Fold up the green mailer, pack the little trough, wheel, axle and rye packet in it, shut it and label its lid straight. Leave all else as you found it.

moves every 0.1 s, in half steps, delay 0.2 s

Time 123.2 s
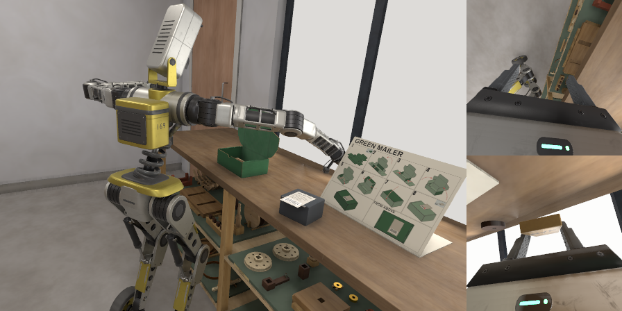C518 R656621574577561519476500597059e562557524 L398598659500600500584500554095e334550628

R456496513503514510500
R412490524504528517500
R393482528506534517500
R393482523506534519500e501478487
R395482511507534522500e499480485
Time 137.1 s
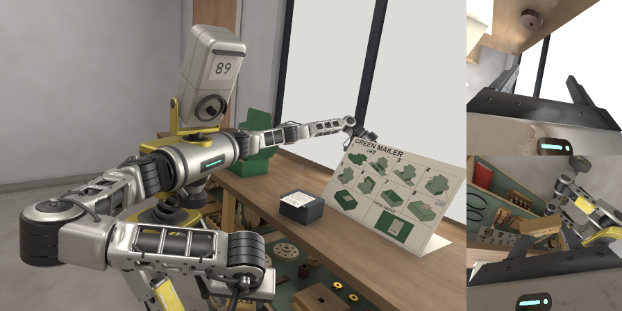C518 R517624377505586550400500509059e442572351 L675596561570556456553500585095e568577567

R500546500e500546500 L499546502e501546498
R500544500e500546500 L500546500e503544499
R500544500e500546500 L500546500e501544498
R500544500e500544500 L500544500e501546498
R500540500e500544500 L500538500e503544497
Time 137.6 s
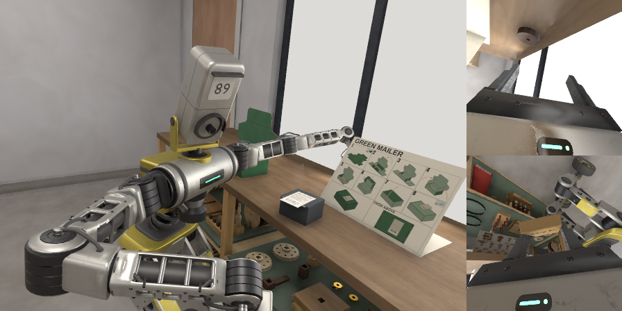C518 R517636377505586550400500509059e442584351 L675609561570556456554500584095e568590567

R500528500e500538500 L500530500e504538495
R500518500e500524500 L500518500e503524499
Re500510500
hold
hold
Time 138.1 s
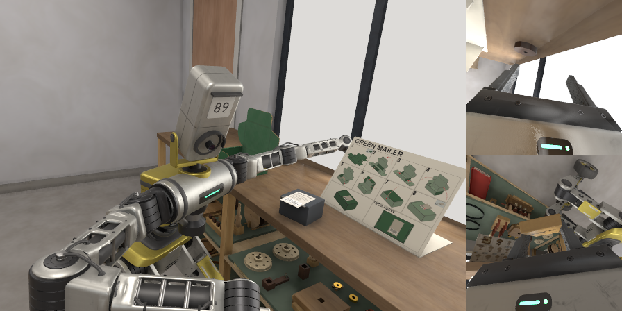C518 R517645377505586550400500509059e442594351 L675618561570556456553500585095e568600566

L508512479497502497500
L517522460496504494496
L523526451496504494500
L522524448496504494500
L521524450496504494500
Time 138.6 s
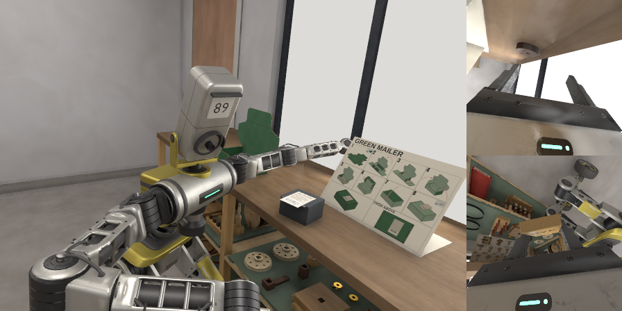C518 R517646377505586550400500509059e442595351 L678621555571553454555500584091e569602565

L520524452496502494500
L521524450494502493500
L522524453494504493500
L522532459
L520536469499502497500
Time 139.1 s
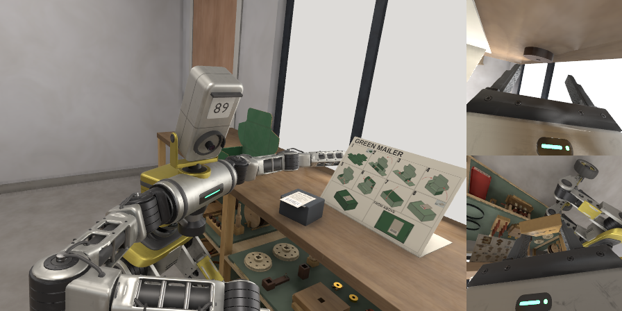C518 R517646377505586550400500509059e442595351 L684627542572547449557500582091e573606560

L516534480499500497500
L512526492
L505514498
hold
hold
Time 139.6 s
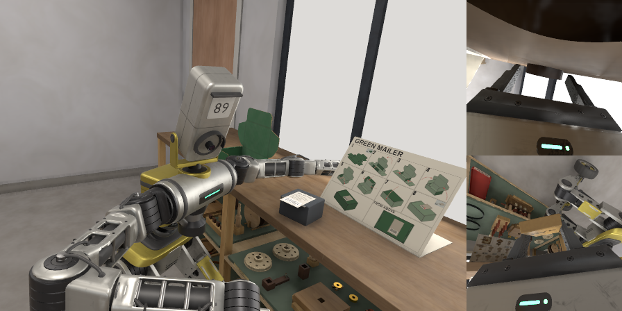C518 R517646377505586550400500509059e442595351 L688635536573545448558500581091e576609555

hold
L500500500500500500473
hold
hold
hold
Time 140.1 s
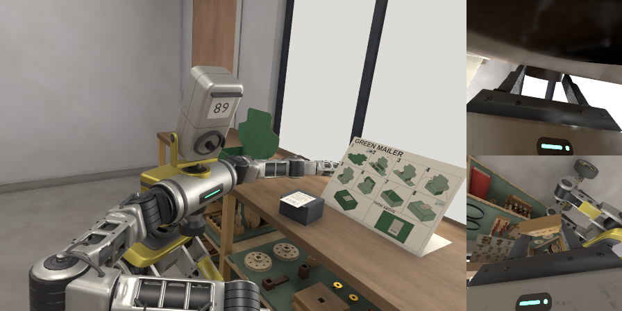C518 R517646377505586550400500509059e442595351 L688635536573544448558500581067e576610554

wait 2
L491476507
L482454519
L474450535502500501500
L473464543501500503500
L472472551501498503500
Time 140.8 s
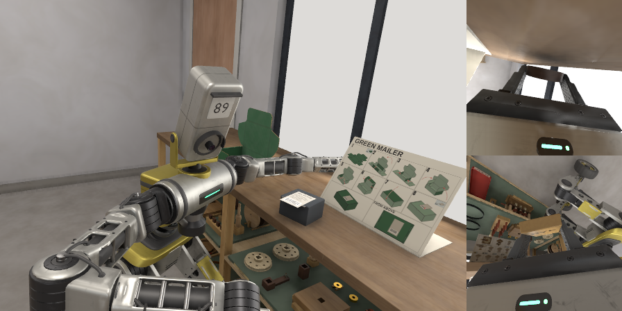C518 R517646377505586550400500509059e442595351 L685629538573545448558500582067e574608558

L473474554503498503500
L472476556502498505500
L473476554502498505500
L473478554503498503500
L474478550501498503500
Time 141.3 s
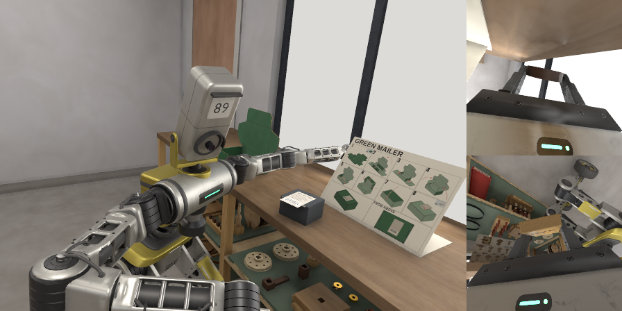C518 R517646377505586550400500509059e442595351 L678622553572548450556500583067e568604566

L483486532
hold
L500500500
hold
hold
R500494500e500494500 L500496500e497488503
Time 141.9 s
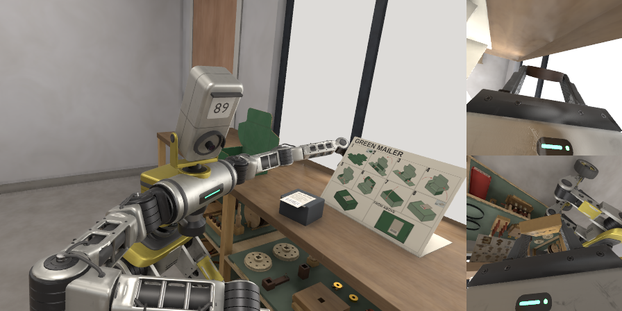C518 R517646377505586550400500509059e442595351 L673618561572550451556501583067e565603570

R500484500e500484500 L500486500e497480503
R498474499e500474500 L500472500e497472501
R500464500e500464500 L500464500e500464500
R500454500e500454500 L500454500e500454500
R500448500e500450500 L500448500e500452500
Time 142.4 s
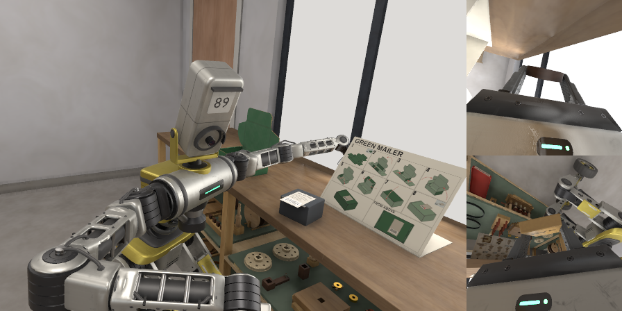C518 R517641377505586550400500509059e442592351 L673614561572550452556501583067e565599570

R500440500e500450500 L500442500e501452498
R500446500e500452500 L500448500e500452500
R500452500e500454500 L500452500e500454500
R500456500e500456500 L500454500e499456502
R500456500e500456500 L500456500e500456500
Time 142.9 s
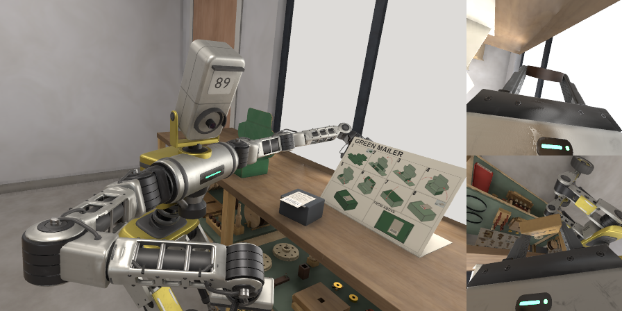C518 R517627377505586550400500509059e442579351 L673599561572550452556501583067e565586570

R500456500e500456500 L500456500e500456500
R500456500e500456500 L500456500e500456500
R500456500e500456500 L500456500e499456502
R500458500e500456500 L500458500e499456502
R500456500e500456500 L500456500e500456500
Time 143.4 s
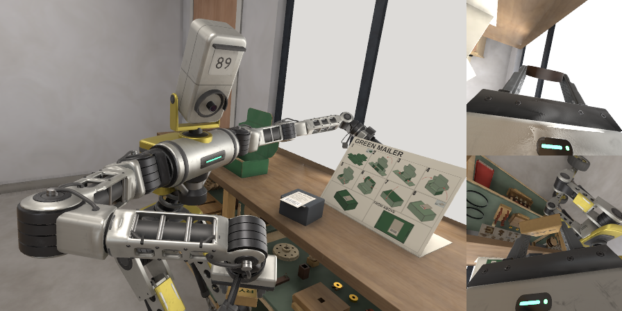C518 R517615377505586550400500509059e442567351 L673587561572550451556501583067e565574570

R500456500e500456500 L500456500e500456500
R500454500e500454500 L500454500e500454500
R500454500e500454500 L500454500e500454500
R500456500e500456500 L500456500e499456502
R500460500e500456500 L500460500e499456502
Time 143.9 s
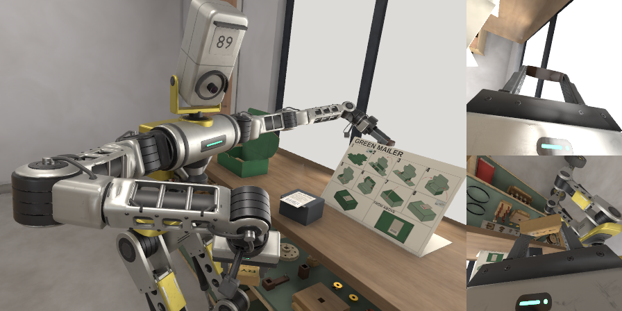C518 R517602377505586550400500509059e442552351 L673574561572550451556501583067e565559570

R500464500e500458500 L502464501e497456501
R500472500e500464500 L500472500e497464503
R500482500e500478500 L500482500e497478503
hold
hold
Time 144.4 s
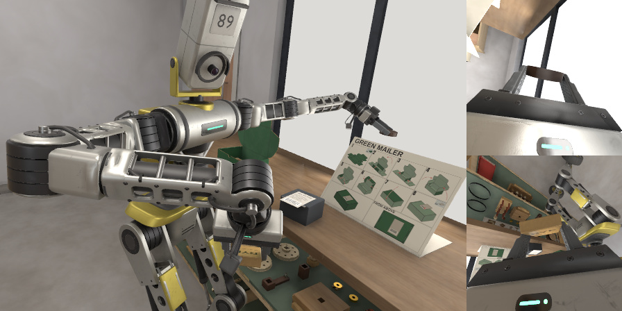C518 R517594377505586550400500509059e442543351 L673566561572550452556501583067e565550570

hold
hold
R500500500503504499500 L471486463501514498500
R503502499504506500500 L443476425501528498500
R503502499505506498500 L430470409501534498500
R504504500505506498500 L430472407499536497500
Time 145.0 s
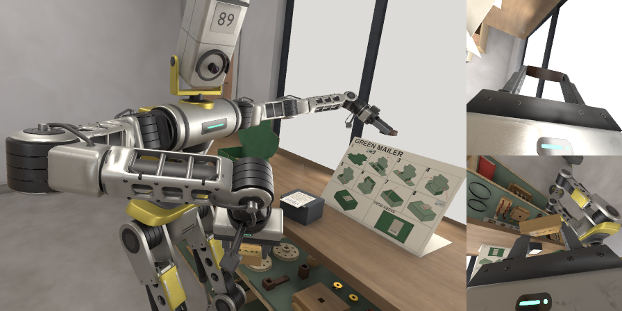C518 R517593377506586551401500510059e442542351 L672565558570549449559500581067e563549572

R504504500505508498500 L430478409499538497500
R503504499505508498500 L428484408499538497500
R503502499505506498500 L428494408501534498500
R504502500504506500500 L427506410501532498500
R504502500506508500500 L428518413502532501500
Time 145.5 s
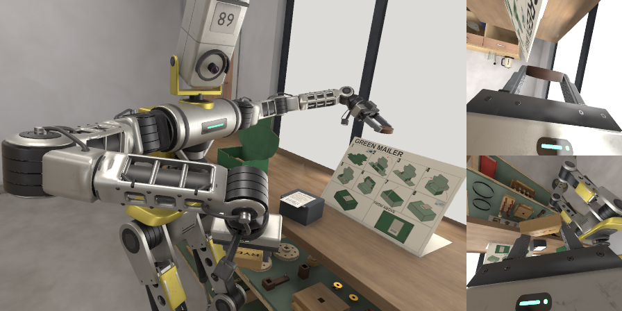C518 R518595377511583555402502517059e440544351 L651558531550548428583498556067e553548579

R504504500507508498500 L428524413502532501500
R503504499505506498500 L428528413504530501500
R503504499505506498500 L429530415504530501500
R504502500505508498500 L431530416503530499500
R504502500505508498500 L431530416503530499500
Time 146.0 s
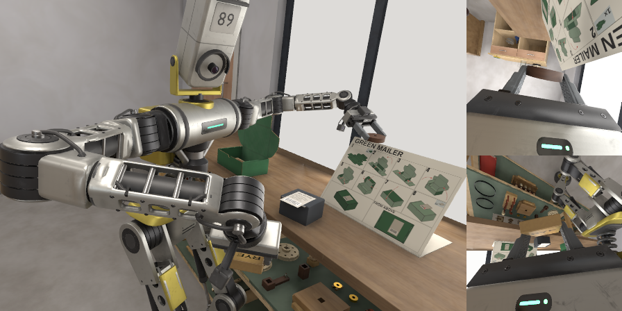C518 R519595377515580558403501523059e439545351 L634563509530550419594497533067e551548581

R503504499505506498500 L429530417502530501500
R503504499505506498500 L431530418504530501500
R504504500507506498500 L431532418504526500500
R504502500507508498500 L432530419503522499500
R505502498505508498500 L432532419502520501500
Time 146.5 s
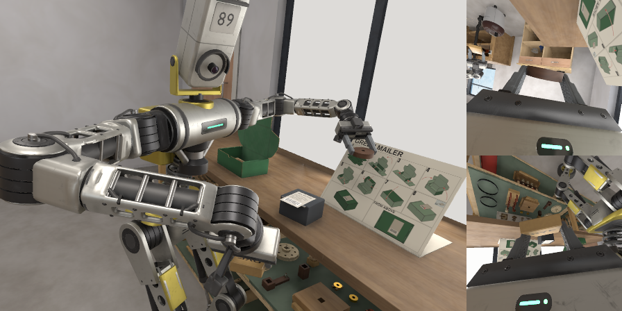C518 R520597376521577561405502530059e437546351 L613572484505553415600496503067e556549577

R503504499504506500500 L432532419502520501500
R503504499504506500500e499502502 L432532419504520501500e539510466
R504504500505508498500 L432532421504520501500e543508461
R505502498505508498500 L434532421502520501500
R503504499507506498500 L434534421502520501500
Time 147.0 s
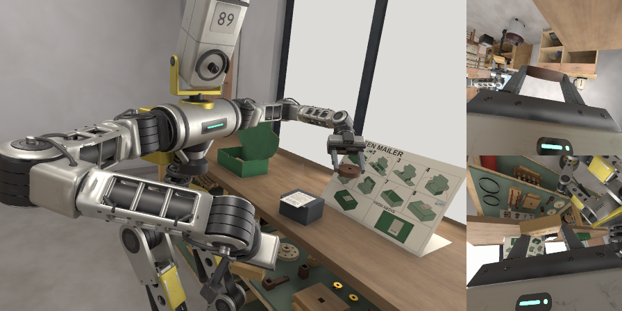C518 R521597376526573563407502536059e436547351 L595581462488555417599497484067e566552569

R503502499505506498500 L432532421502520501500
R503504499505508498500 L432532421504520501500
R504504500505508498500 L434532421504520501500
R504504500507506498500 L434532419503520499500e539514419
R503504499507506498500 L434532421503520499500e535512415
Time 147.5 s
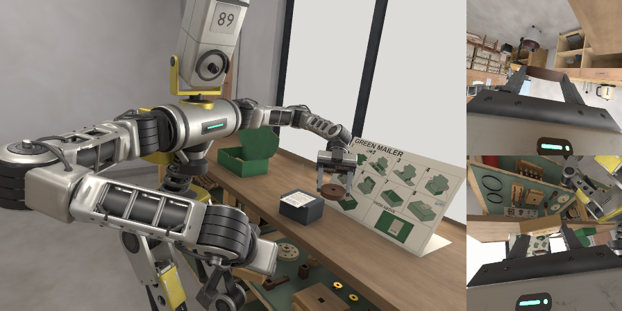C518 R522599376532569565410501543059e434549352 L576590440472557423594498465067e578558551

R503502497505506498500 L434532421502520501500e528516408
R503502497505508498500 L434534421502520501500
R504504500504506500500 L440530428502518501500
R502502501503504499500 L461518455502510501500
hold
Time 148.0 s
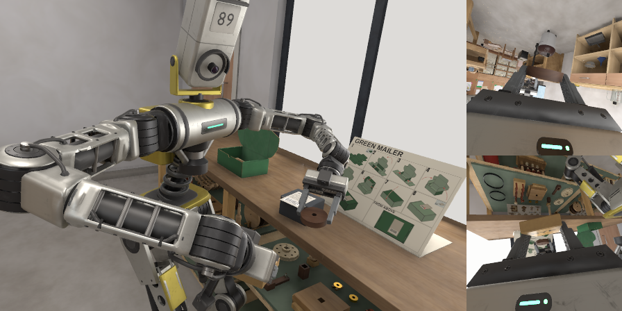C518 R523600375537565566413500548059e433550352 L558599419458559431585499448067e585562526

R500498500500500500500
R500500500
hold
hold
L500500500 B498500500
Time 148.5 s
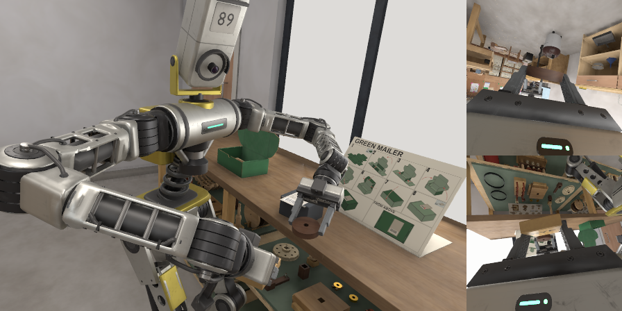C518 R523600375538565566413500549059e433550352 L555601415456559432584500445067e585563524

B494500502
B487500503
B479500505
B472500507
B466500509
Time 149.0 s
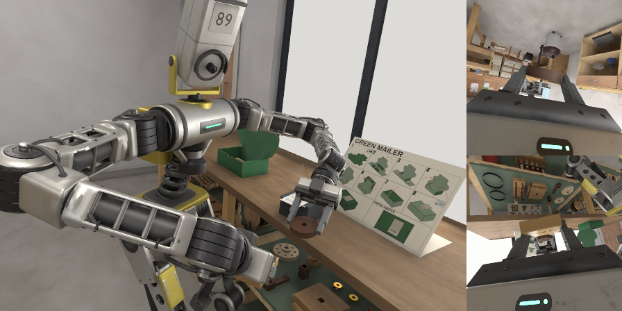C518 R521600378537565567413500548059e430550354 L553601417456559432584500446067e581563528

B460500510
B454499511
B448499512
B444499514
B440499515
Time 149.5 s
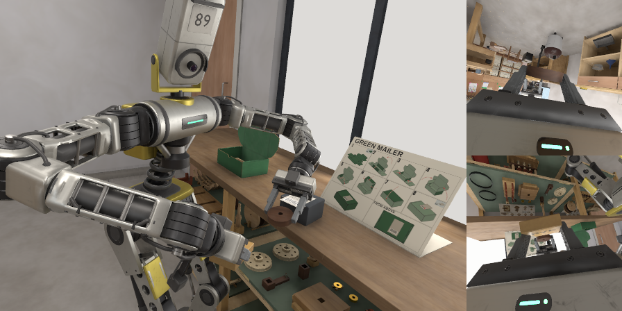C518 R509600389535565568411500546059e419550362 L539601430458559431586500449067e565563540

B436499516
B433499516
B430499517
B429499517
B428499518
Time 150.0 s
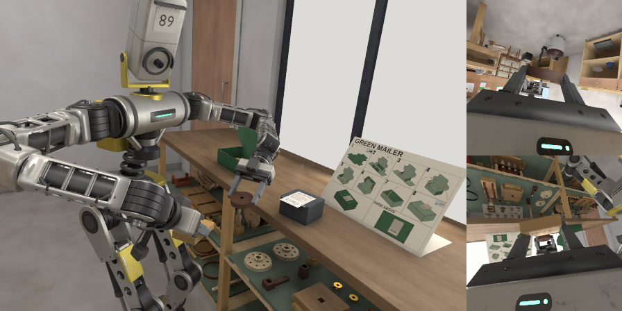C518 R485600409531565570409500541059e398550377 L513601451463559428589500454067e533563563

B427499518
B427499518
B429499517
B431499517
B433499517
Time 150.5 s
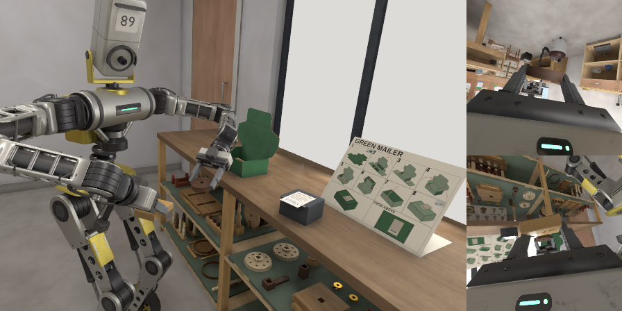C518 R453600433526565572406500534059e366550396 L478601477468559426592500460067e486563592

B436499516
B439499515
B444499514
B449499512
B454500511
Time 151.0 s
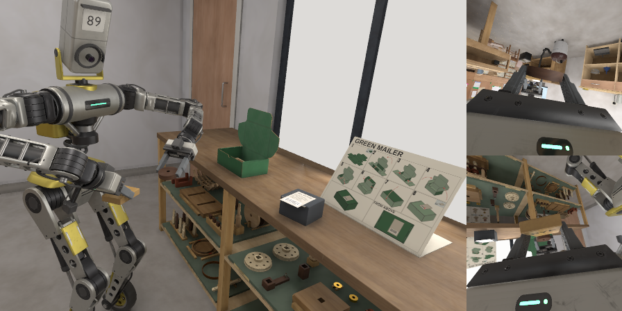C518 R429600448522565573404500529059e346550406 L451601494472559424594500465067e456563607

B460500510
B466500508
B473500507
B480500505
B486500503
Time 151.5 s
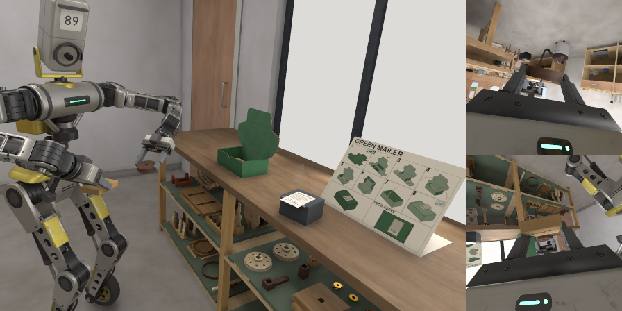C518 R410600459519565574403500525059e329550413 L430601506475559423595500469067e431563619

hold
hold
hold
hold
hold
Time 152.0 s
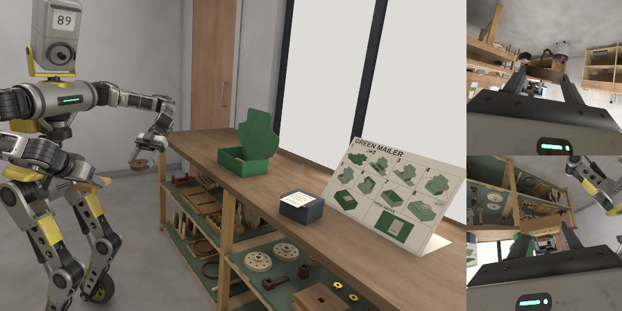C518 R404600462518565574403500524059e324550415 L425601509476559423595500470067e424563622

B501500501
B506500507
B513500517
B522501528
B531501538
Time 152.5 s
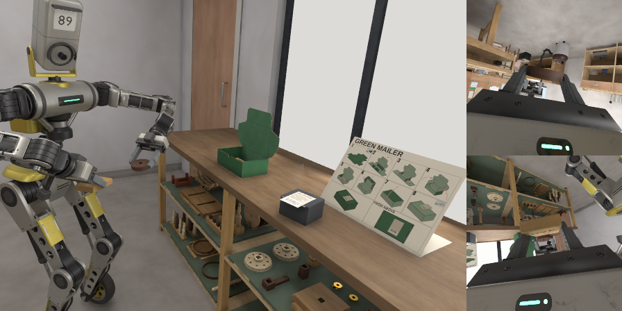C518 R407600463517565574403500522059e330550414 L427600510477559423596500472067e425563623

R504500501 L504502501 B539502548
B545502557
L501500503 B551503564
B556503569
B560504574
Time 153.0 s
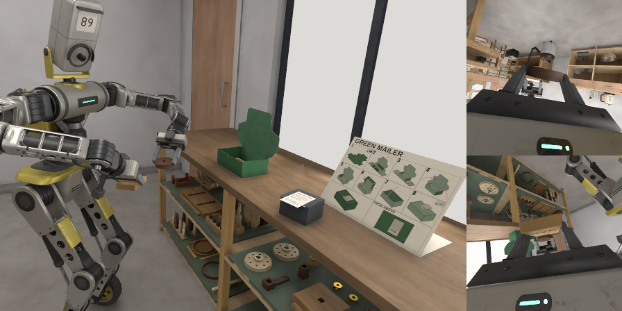C518 R435600471506565576400500508059e364550412 L448601521489559420599500486067e429563633

R501500503 B562504577
B563505579
L499500502 B563505580
B562505579
B560504575
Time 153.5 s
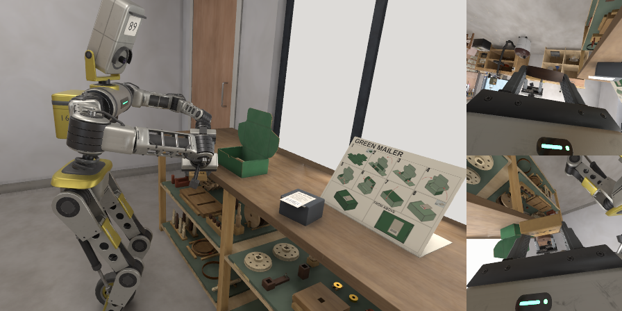C518 R484600499484565575402500480059e431550422 L482601550511559420599500514067e433563652

B557504571
B552503565
B546503559
B540502550
R499500497 B533501541
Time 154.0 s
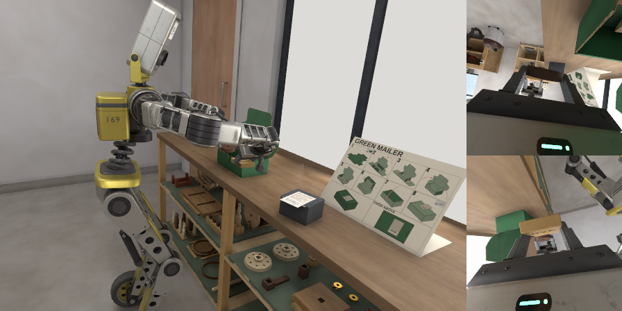C518 R522600539464565568411500454059e493550451 L506601588533559426591500541067e431563672

L501500498 B525501531
B517500521
L499498497 B508500510
R500498496
hold
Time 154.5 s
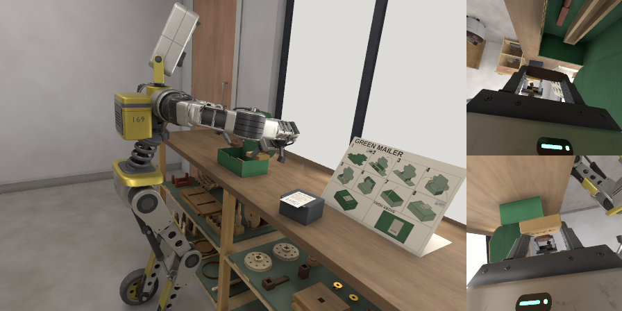C518 R537600563455565562419500441059e521550471 L515601609543559431585500553067e428563681

hold
hold
hold
hold
L535518509496500499500
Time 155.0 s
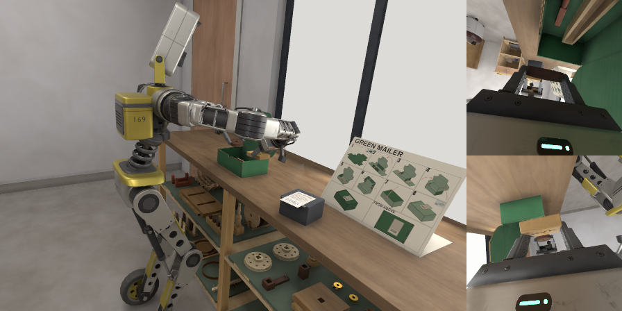C518 R537600563455565562419500441059e521550472 L515601609543559432585500553067e428563682

L569538516495500496500
L573558517493500495500
L559570514495500496500
L533580508
L514582503
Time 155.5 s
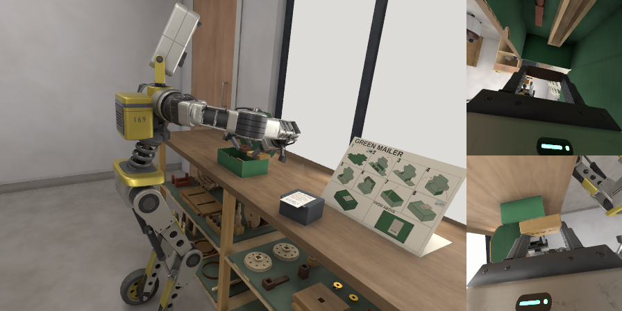C518 R538600563455565562419500441059e521550472 L527610612544555429585500553067e435570677

L502564501500498500500
L500536500
L499516502
hold
L500502500
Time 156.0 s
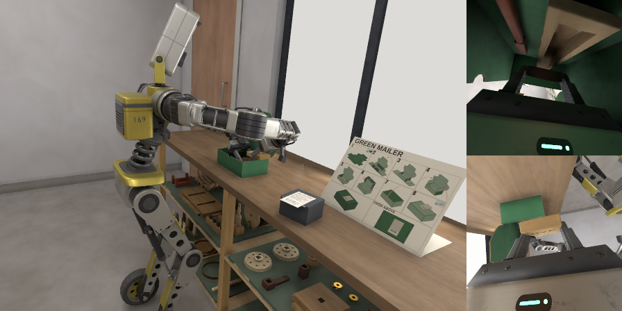C518 R538600563455565562419500441059e521550472 L530626613545555429585500553067e437581671

L500502500
hold
L500502500
hold
L500500500500500500515
